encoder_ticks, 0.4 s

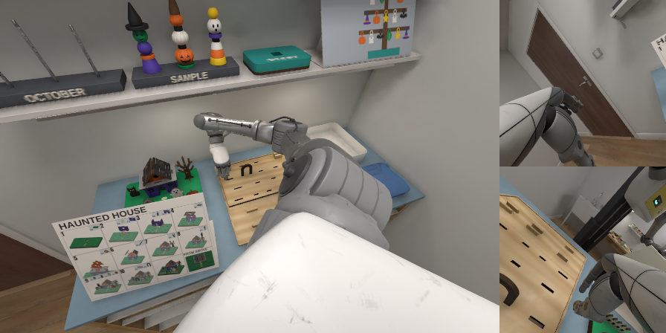R joints 27 58 -27 77 98 -108 -128, 487 -484 913, 2 12 -99, -78 62 6, 7, tips 16 34 134, 17 68 135, 7 47 80, -11 43 71. L joints -10 52 -20 133 -7 -50 57, 520 354 1042, 46 0 -89, -89 1 -46, 104, tips 9 10 133, 25 -112 135, 6 -113 135, -11 -113 131. Torso joints 871. Base. Head -58 47. Camera 96 -68 1570, 36 -58 -73, -85 -53 0
2354,2705,1737,2928,3162,823,588,7,16,34,134,17,68,135,7,47,80,-11,43,71,1930,2640,1825,3556,1965,1483,2701,104,9,10,133,25,-112,135,6,-113,135,-11,-113,131,871,0,0,2048,1387,2583

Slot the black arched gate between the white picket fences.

2349,2704,1747,2921,3151,817,577,7,16,33,134,16,68,135,7,47,80,-11,44,71,1930,2640,1825,3556,1965,1482,2701,104,9,10,133,25,-112,135,6,-113,135,-11,-113,131,871,0,0,2048,1387,2583
